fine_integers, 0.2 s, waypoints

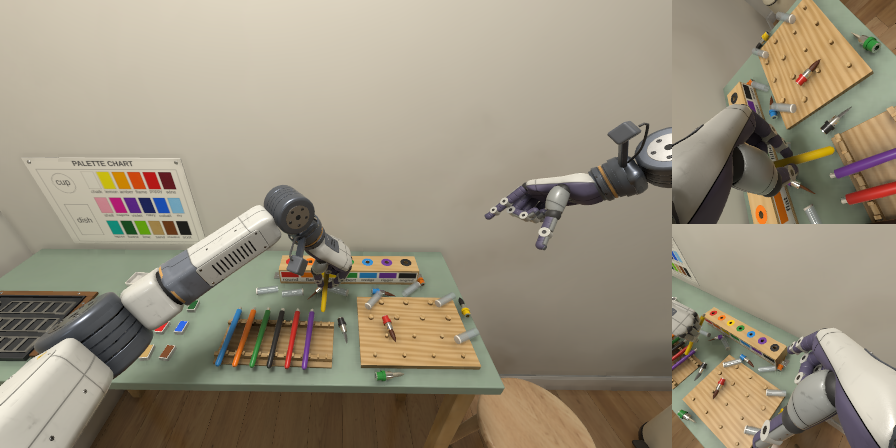R 588 -330 261, -26 56 -79, 95 31 -9, 72, tips 15 -12 123, 15 106 124, 6 44 74, -10 40 66, -21 39 60. L 598 27 101, 18 22 -96, -14 97 20, 0, tips 15 -36 124, 17 -57 125, 7 -44 63, -10 -41 57, -21 -41 52. Base. Camera 139 1 558, 84 1 -55, 1 -100 0
58755,-33044,26054,-15151,-20216,-4187,7196,1515,-1231,12299,1537,10554,12377,609,4376,7410,-970,3991,6625,-2144,3906,5995,59792,2746,10148,-1775,29261,3138,0,1535,-3563,12410,1684,-5681,12533,650,-4412,6315,-1001,-4120,5690,-2143,-4053,5158,0,0,0

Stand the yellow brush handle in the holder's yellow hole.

58744,-33022,26054,-15153,-20220,-4182,7187,1492,-1200,12307,1544,10566,12407,599,4339,7472,-975,3991,6609,-2127,3907,5990,62277,2757,11125,-1841,27463,2711,0,1645,-4682,12054,1794,-4553,12089,650,-4512,6215,-1038,-4152,5673,-2143,-4153,5058,-15,-1,0
